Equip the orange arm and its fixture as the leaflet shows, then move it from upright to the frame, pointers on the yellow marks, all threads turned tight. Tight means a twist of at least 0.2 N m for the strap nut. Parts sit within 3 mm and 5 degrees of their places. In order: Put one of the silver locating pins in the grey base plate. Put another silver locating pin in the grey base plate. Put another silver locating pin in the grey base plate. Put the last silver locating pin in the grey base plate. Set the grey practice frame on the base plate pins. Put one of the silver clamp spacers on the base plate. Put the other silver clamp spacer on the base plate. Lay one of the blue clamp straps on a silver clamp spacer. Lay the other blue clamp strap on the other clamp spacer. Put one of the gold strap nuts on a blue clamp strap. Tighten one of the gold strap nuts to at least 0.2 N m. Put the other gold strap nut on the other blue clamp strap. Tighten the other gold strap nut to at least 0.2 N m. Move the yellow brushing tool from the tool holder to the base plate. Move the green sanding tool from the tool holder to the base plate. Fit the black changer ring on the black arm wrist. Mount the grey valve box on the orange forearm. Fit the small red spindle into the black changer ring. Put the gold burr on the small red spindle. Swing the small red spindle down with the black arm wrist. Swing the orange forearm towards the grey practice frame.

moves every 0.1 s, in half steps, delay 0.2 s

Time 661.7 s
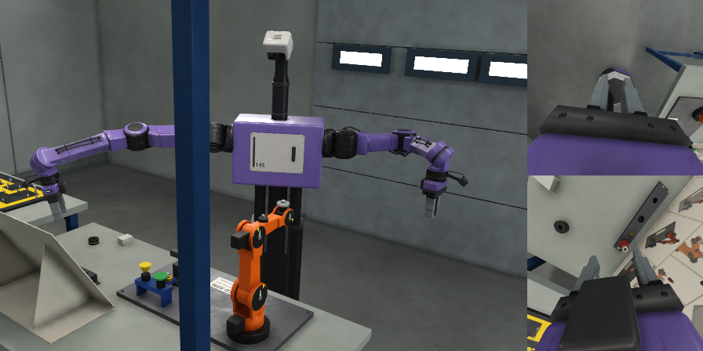C518 R320685675518598503515500401062e384615711 L651662652499600500436500423026e644616735

R516574613500530496500
R522572609500530496500
R531574610500530496500
R534574607500530496500
R536576601500530496500
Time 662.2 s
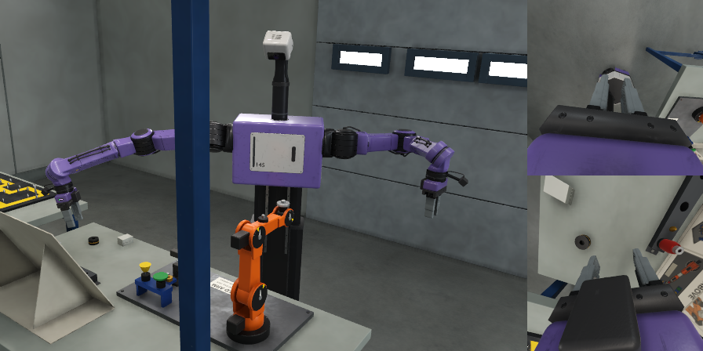C518 R323700697522598498494500400062e386623727 L651662652499600500436500423026e644616735

R536576591500530496500
R529574566500524496500
R520564541500518496500e511536505
R508540516499510497500
R502518505
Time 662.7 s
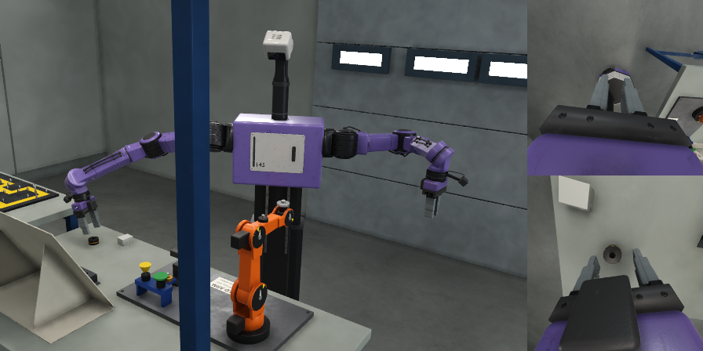C518 R331719718524597493471500404062e392631740 L651662652499600500436499423026e644616735

hold
R500500500
hold
hold
hold
